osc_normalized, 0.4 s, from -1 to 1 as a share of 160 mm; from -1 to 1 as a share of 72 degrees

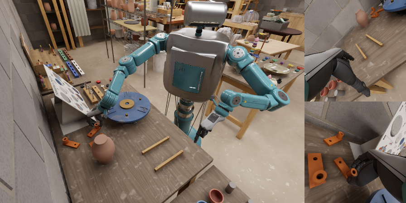R 655 -350 38, 0 0 -100, 32 -95 0, 31, tips 16 23 124, 24 67 125, 6 69 125. L 483 218 112, 0 -1 -100, -92 39 0, 72, tips 15 12 123, 16 -106 124, 6 -44 74. Base. Camera 1059 223 706, -70 -37 -61, -48 87 3

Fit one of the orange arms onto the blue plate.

[0.000, 0.002, -0.011, 0.000, 0.000, 0.000, 0.62, -0.005, 0.029, 0.000, 0.000, -0.038, 0.000, 0.000, -0.031, 0.000, 0.000, 0.000, 0.000, 0.000, 0.000, 0.000, -0.50, 0.000, 0.000, 0.000, 0.000, 0.000, 0.000, 0.000, 0.000, 0.000, 0.000, 0.000, 0.000]
